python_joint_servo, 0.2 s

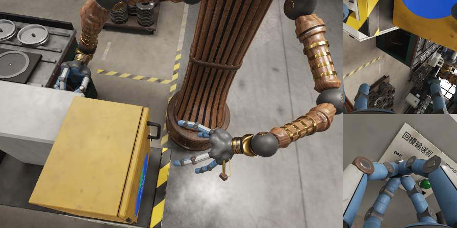R joints 32 115 146 114 137 105 125, 618 -686 1242, 100 -1 -6, -2 -99 -16, 9, tips 0 -14 176, 12 -5 174, -1 14 176, -14 4 175. L joints 26 71 -79 86 -75 59 10, 729 -151 1192, -6 -78 -62, 79 -42 45, 195, tips 0 110 179, 110 0 179, 0 -110 179, -110 0 179. Torso joints 477. Camera 1051 -245 2011, -49 0 -87, -14 99 7
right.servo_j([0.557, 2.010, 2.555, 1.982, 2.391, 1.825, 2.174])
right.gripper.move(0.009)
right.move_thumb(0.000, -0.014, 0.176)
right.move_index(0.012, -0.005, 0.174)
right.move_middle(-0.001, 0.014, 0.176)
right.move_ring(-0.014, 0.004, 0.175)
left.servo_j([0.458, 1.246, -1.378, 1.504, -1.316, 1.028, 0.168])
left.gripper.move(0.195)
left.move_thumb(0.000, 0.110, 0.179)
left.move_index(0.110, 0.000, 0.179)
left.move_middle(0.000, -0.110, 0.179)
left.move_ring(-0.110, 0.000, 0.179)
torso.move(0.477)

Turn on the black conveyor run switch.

right.servo_j([0.540, 2.003, 2.534, 1.991, 2.409, 1.840, 2.194])
right.gripper.move(0.000)
right.move_thumb(0.000, -0.012, 0.175)
right.move_index(0.010, -0.003, 0.173)
right.move_middle(0.000, 0.012, 0.174)
right.move_ring(-0.011, 0.002, 0.174)
left.servo_j([0.458, 1.246, -1.378, 1.505, -1.316, 1.028, 0.168])
